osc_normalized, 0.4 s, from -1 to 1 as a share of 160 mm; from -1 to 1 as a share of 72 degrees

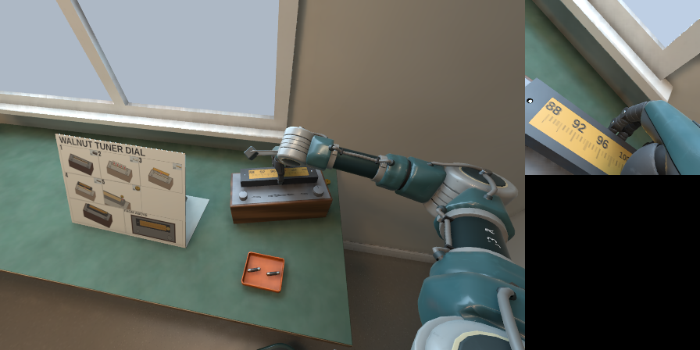R 566 -194 940, -1 -1 -100, 98 -18 0, 50, tips 15 15 124, 24 80 126, 7 80 125, -10 43 55, -22 42 51. Base. Camera 131 -25 1431, 66 -17 -73, -26 -97 0

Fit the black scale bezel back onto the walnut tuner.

[0.005, 0.004, -0.039, 0.000, 0.000, 0.000, 0.00, -0.019, -0.185, 0.044, 0.008, 0.097, 0.013, 0.003, 0.090, 0.020, 0.000, 0.000, 0.000, 0.000, 0.000, 0.000, 0.000, 0.000, 0.000]
